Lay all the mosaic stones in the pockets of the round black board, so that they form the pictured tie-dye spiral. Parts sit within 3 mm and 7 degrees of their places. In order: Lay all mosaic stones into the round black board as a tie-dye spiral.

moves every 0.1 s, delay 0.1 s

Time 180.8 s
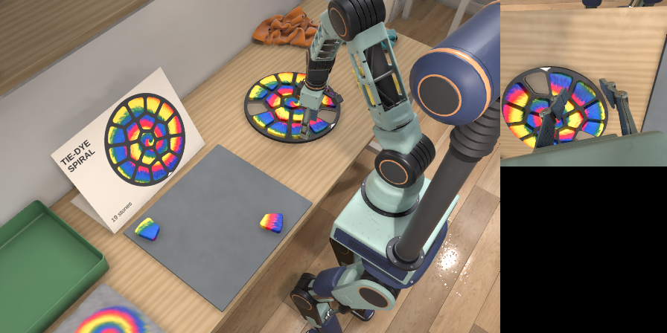C554 R544787504500600500462500408074e553646455

R456500468500483500500
R456500468500484500500
R456500468499484500500
R456500467499483500500
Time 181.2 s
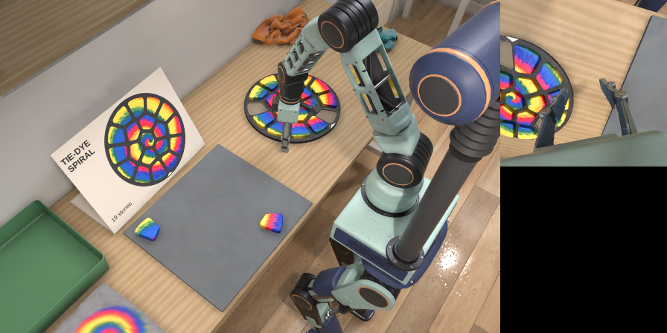C554 R525787489500600501487501401074e547644445

R456501468500483501500
R457501468500484501500
R456500468499484500500
R456500468499484500500
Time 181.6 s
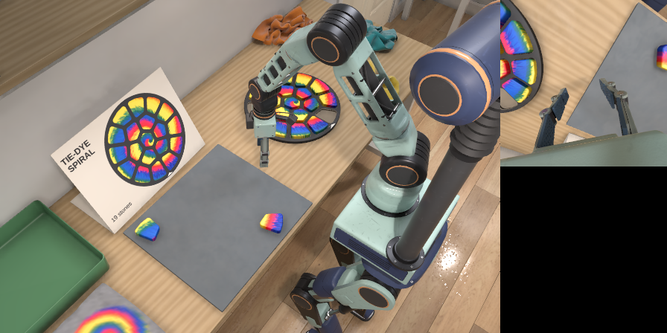C554 R506787475500600500512500401074e541646437

R456500467500483501500
R457500467500483501500
R456500468500483501500e487509490
R455500468499483500500
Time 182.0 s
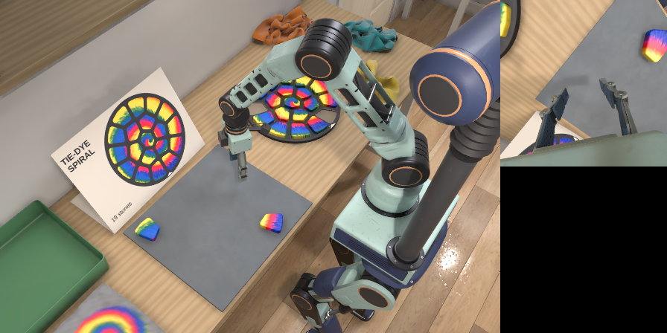C554 R487787461500600501537500407074e535649430

R456500468499484500500
R457500468500484501500
R457501467500483501500
R457501467500483501500
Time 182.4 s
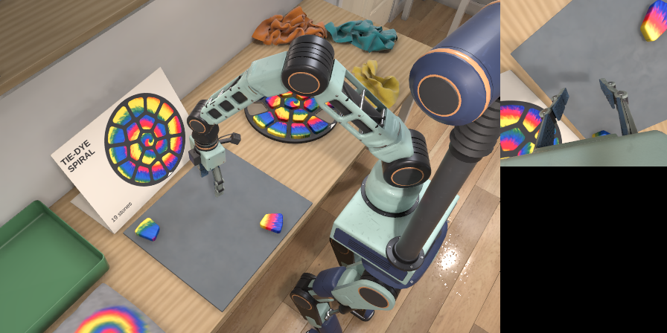C554 R468786446500600500559500419074e527655425

R456501467500483501500
R456500468500484501500
R456500467499483501500
R457501467499483500500
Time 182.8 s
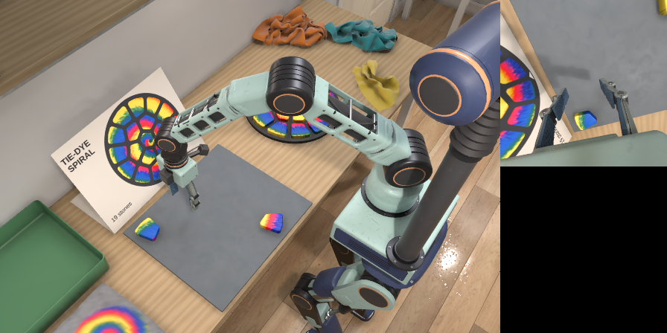C554 R451786434500600501575500434074e519663420

R459502469500483500500
R462504472500483501500
R469506476500484501500
R475507481500486501500
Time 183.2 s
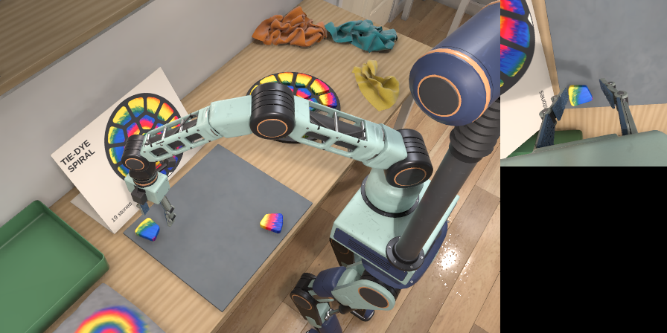C554 R432787419501600500591499458074e511677416

R481508487499488501500
R487508491499490501500
R493506495500494501500
R496504497
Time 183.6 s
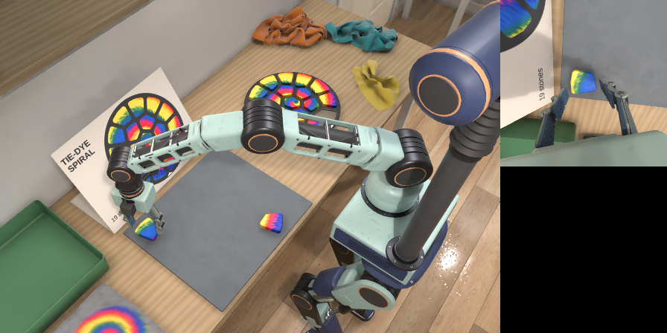C554 R425791414501600500597499474074e506687414

R498502498500499501500
hold
hold
hold
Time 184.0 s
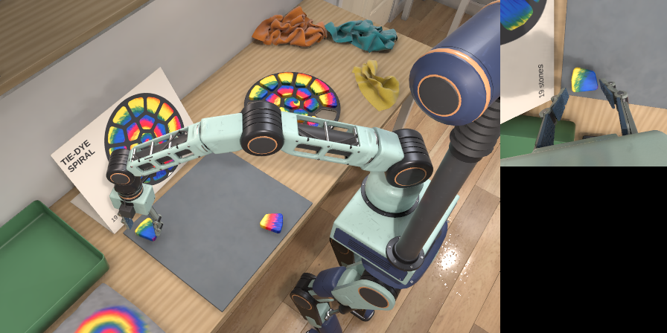C554 R424791413500600500597500476074e505689414

hold
R501505501
R502509502
R502511501
R500509500
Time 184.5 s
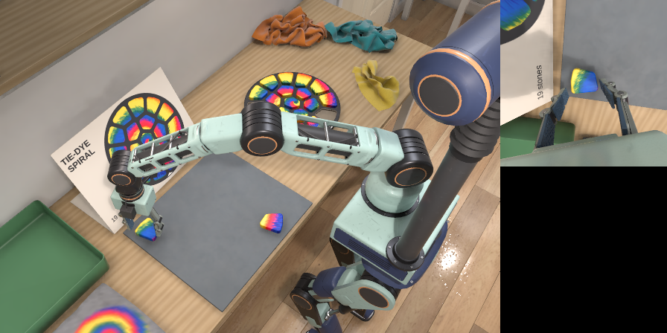C554 R424793414500600500597500476074e505689414

R500506500
R500503500
hold
R500501500500500500487
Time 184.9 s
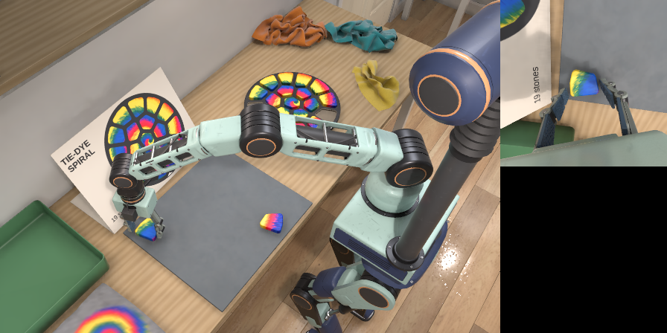C554 R424796414500600500597500475074e505690414

hold
hold
hold
hold
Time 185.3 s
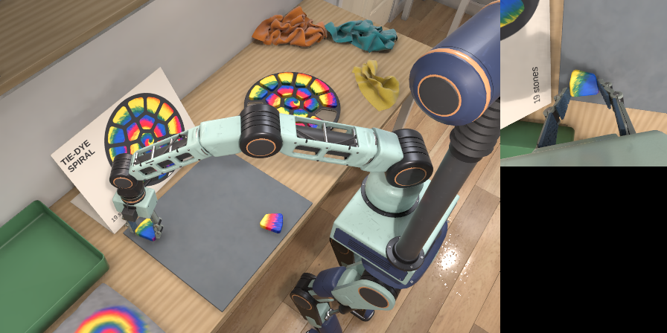C554 R424796414500600500597500475064e505691414

hold
R500493500
R500486500
R501481502
R503482505500499500500
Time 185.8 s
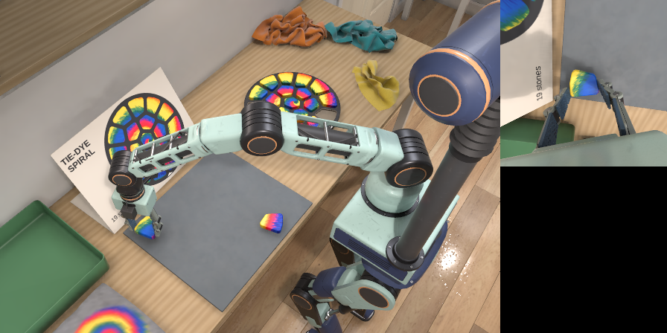C554 R425793414500600500597500475064e505689414

R508484513500496500500
R514488521500494499500
R520492530500494499500
R525495536500493500500
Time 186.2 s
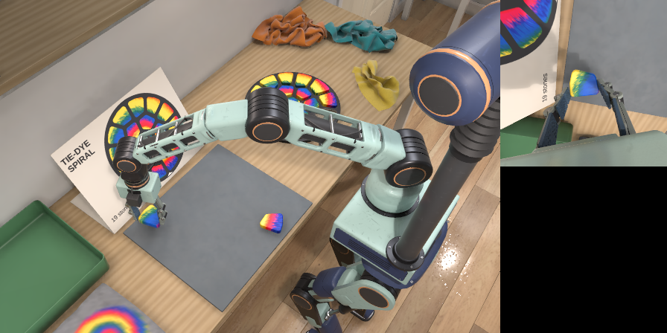C554 R428787419500600500598500480064e508681417

R529497542500493500500
R531499544500493499500
R532500545500492499500
R533500545500492500500
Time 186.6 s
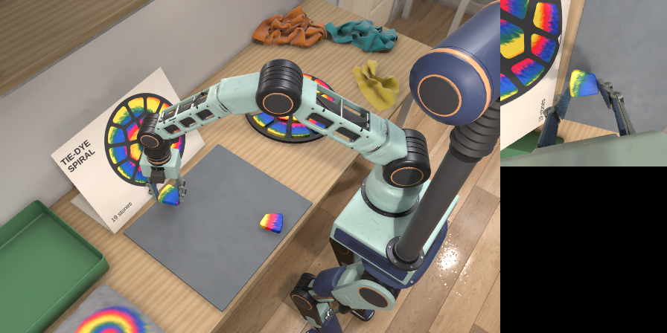C554 R442786439500600500600500493064e514671426

R533499545500493500500e517483528
R533499545500493499500e517487528
R532499545500493499500e517489526
R533500544500493499500
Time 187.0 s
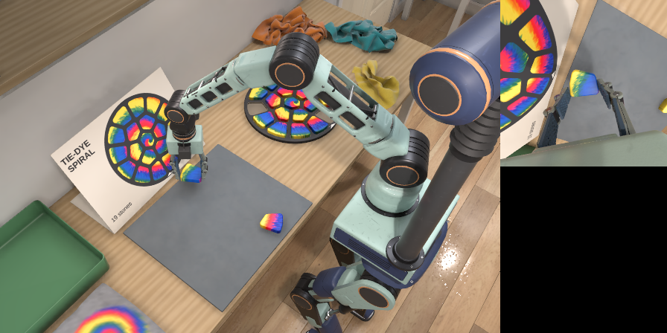C554 R456786459500600500600500504064e522663438

R532500544500492499500
R532500545501493499500
R532499545501493500500
R531499545500493500500
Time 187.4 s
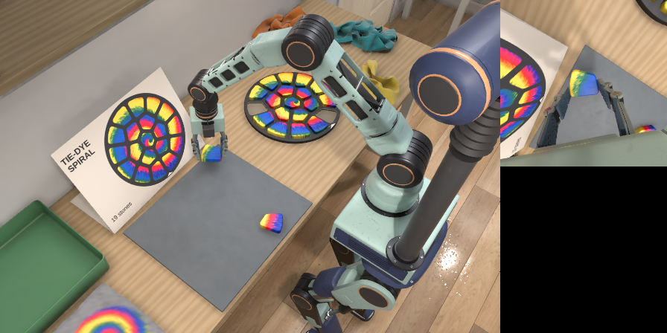C554 R468786476500600500599500514064e530660449

R531500546500493499500
R530501546500492499500
R530500545500492500500
R530499546501493500500
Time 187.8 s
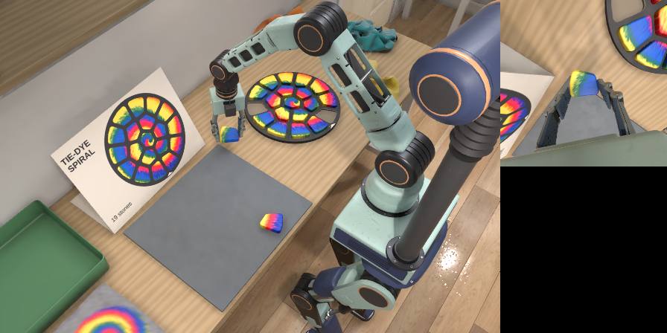C554 R483786498500600500596500527064e537659459

R529500548501493500500
R526500546500493500500
R524501545500493500500
R522503542501492499500
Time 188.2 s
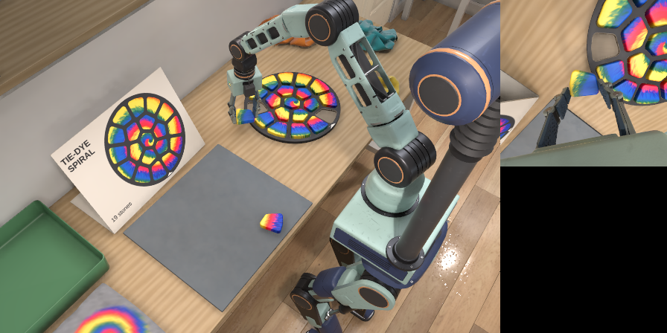C554 R496786519500600500593501537064e545661470

R518505536501493500500
R515507529500494500500
R511508522501495500500
R506508514501496500500
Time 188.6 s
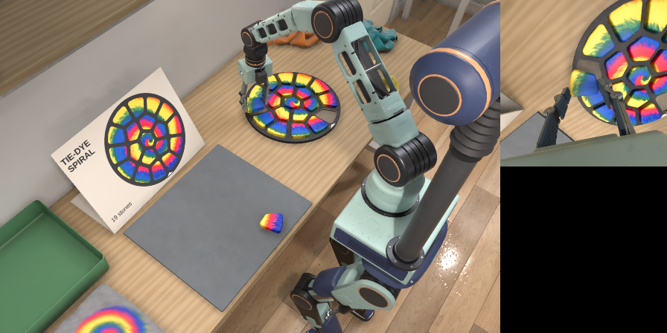C554 R503788534500600499588500547064e549667479

R504506508501497500500
R502503505
hold
R500500500500500500500
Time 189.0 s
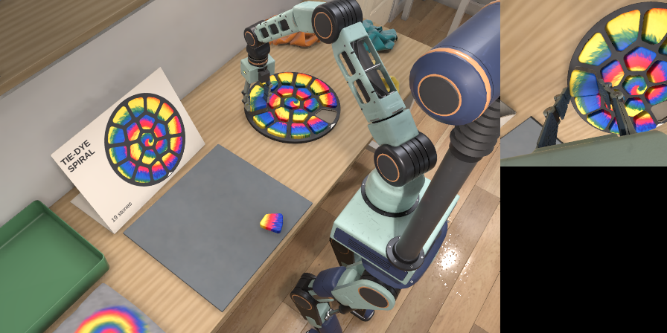C554 R505791537500600500587500550064e550669482

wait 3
R500505501
R501509502
R501510502
R500508501
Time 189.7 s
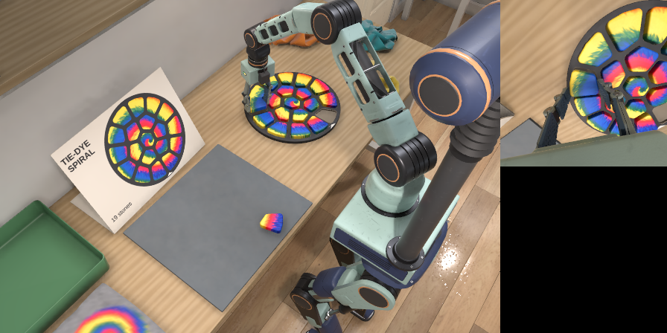C554 R505792537500600500587500550064e550671482

R500507500
R500506500
R500504500
R500502500
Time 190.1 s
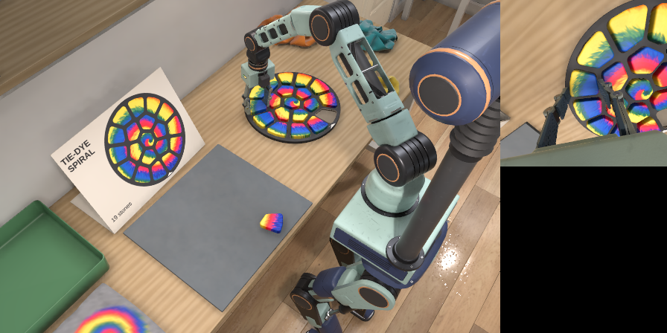C554 R505796537500600500587500550064e549673483

hold
R500501500500500500503
hold
hold
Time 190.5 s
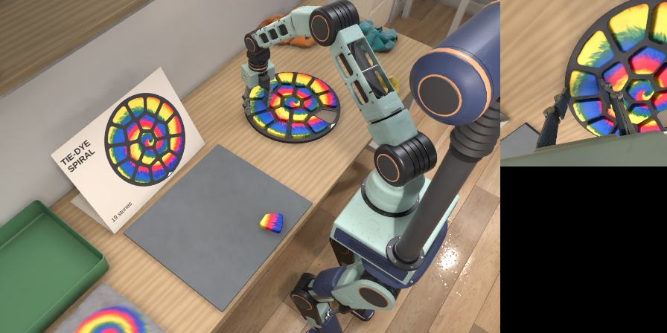C554 R505797537500600500587500550064e549673484

hold
hold
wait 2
R500494500
R500487500
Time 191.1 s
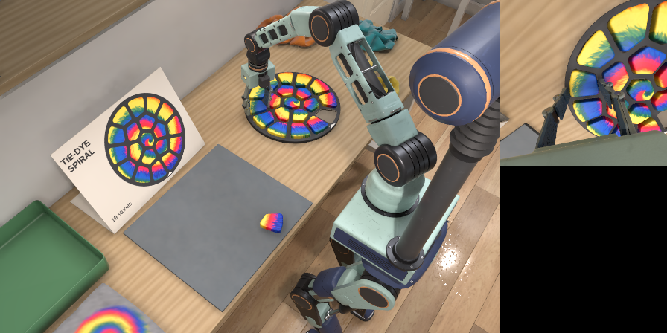C554 R505797537500600500587500550067e549673484

R500484498500501500500
R502484494499503500508
R503486486499506500500
R504488476500509500500
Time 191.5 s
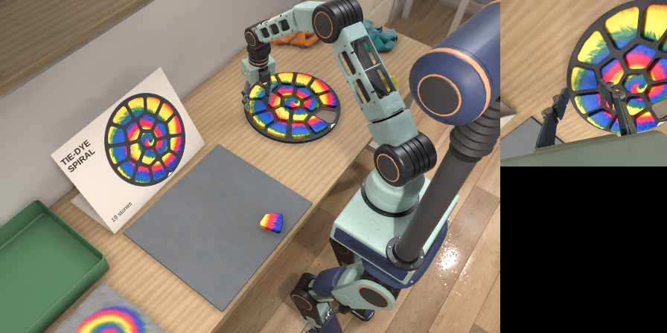C554 R506790536500600500588500547074e550669481

R504491465500511500500
R505492457500512500500
R504496452500512499500e502476475
R502498449499512499500e500480474
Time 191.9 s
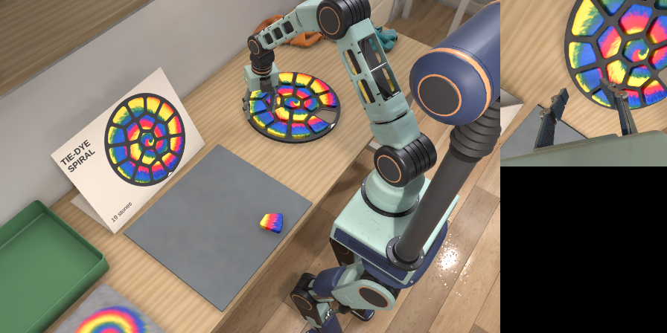C554 R507786519499600501595500532075e551659472

R500500447499512500500e497482472
R498500445499512500500
R497499447500512500500
R496500448499512499500
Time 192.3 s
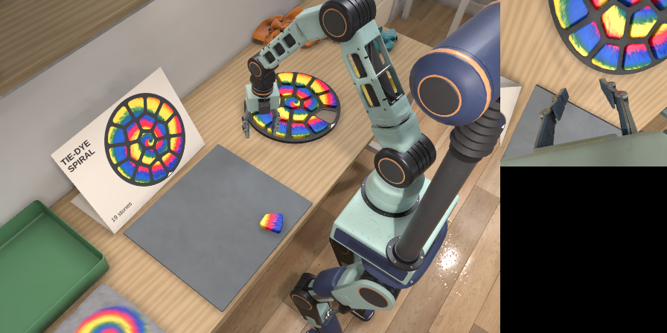C554 R507786496499600500599501514075e550650460

R497500447499512499500
R497500447499512500500
R498499447500512500500
R499499446500512500500
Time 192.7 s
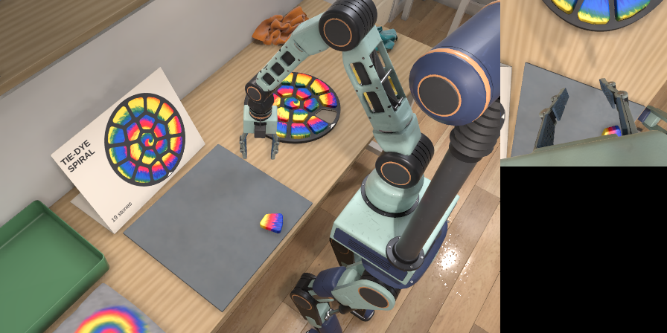C554 R506786476500600500600500498075e548645447

R500500447499512500500
R502500447499512500500
R506500447499512500500
R509500447499512500500
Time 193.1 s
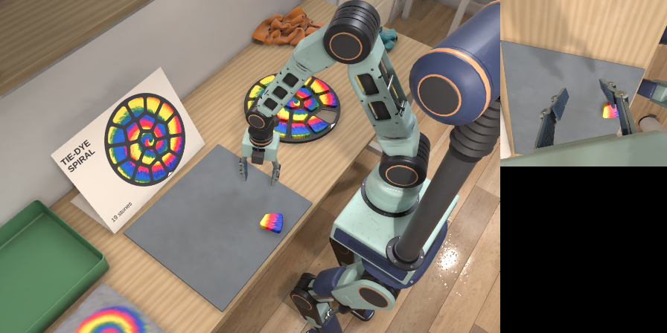C554 R506786449500600501597501477075e547641433

R511501451499512500500
R512503456499512500500
R513505464499512500500
R512507471500511499500
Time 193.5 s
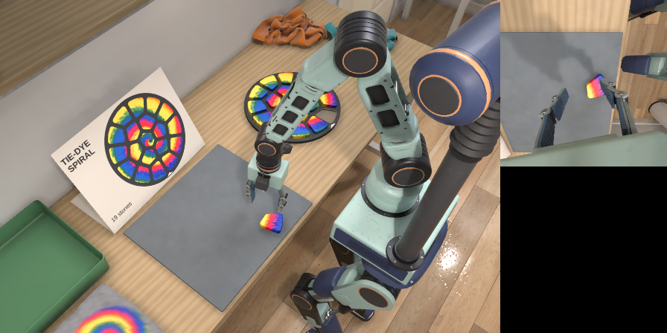C554 R511787429499600500592501460075e549639421

R510508480500509499500
R506508487499506500500
R504506493499504500500
R502504496
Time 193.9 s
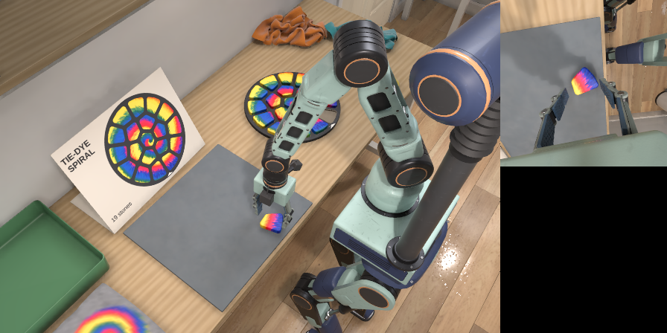C554 R515791421500600500586500449075e548639415

hold
hold
R500500500
hold
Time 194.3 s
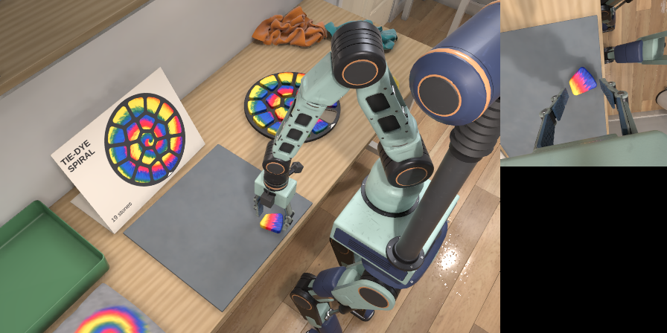C554 R515791420500600500585500448075e547640415

hold
R499506499
R499512498
R499513499
R500510500
